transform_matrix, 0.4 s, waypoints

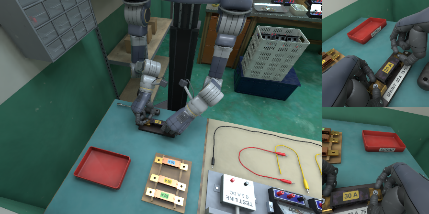R 461 -61 35, 20 32 -93, 85 -53 0, 5, tips 18 33 106, 19 61 108, 7 43 68, -10 41 61, -22 40 55. L 461 36 37, -20 -32 -93, -84 54 0, 5, tips 17 -33 106, 18 -62 108, 7 -43 73, -10 -40 65, -21 -39 58. Base. Camera 847 106 633, -62 -17 -77, -25 97 0
right matrix: 0.495 0.846 0.197 0.461 0.783 -0.533 0.321 -0.061 0.377 -0.004 -0.926 0.035; gripper: 0.005; thumb: 0.018 0.033 0.106; index: 0.019 0.061 0.108; middle: 0.007 0.043 0.068; ring: -0.010 0.041 0.061; little: -0.022 0.040 0.055
left matrix: -0.501 -0.843 -0.197 0.461 -0.781 0.539 -0.315 0.036 0.372 -0.004 -0.928 0.037; gripper: 0.005; thumb: 0.017 -0.033 0.106; index: 0.018 -0.062 0.108; middle: 0.007 -0.043 0.073; ring: -0.010 -0.040 0.065; little: -0.021 -0.039 0.058
base: 0.000 0.000 0.000

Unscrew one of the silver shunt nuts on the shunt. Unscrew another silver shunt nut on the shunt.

right matrix: 0.490 0.849 0.198 0.461 0.785 -0.529 0.323 -0.061 0.379 -0.003 -0.926 0.035; gripper: 0.000; thumb: 0.018 0.037 0.107; index: 0.019 0.056 0.108; middle: 0.007 0.043 0.074; ring: -0.010 0.040 0.066; little: -0.021 0.039 0.060
left matrix: -0.497 -0.845 -0.197 0.460 -0.784 0.534 -0.316 0.036 0.372 -0.003 -0.928 0.036; gripper: 0.000; thumb: 0.017 -0.038 0.106; index: 0.018 -0.057 0.108; middle: 0.007 -0.043 0.074; little: -0.021 -0.039 0.059
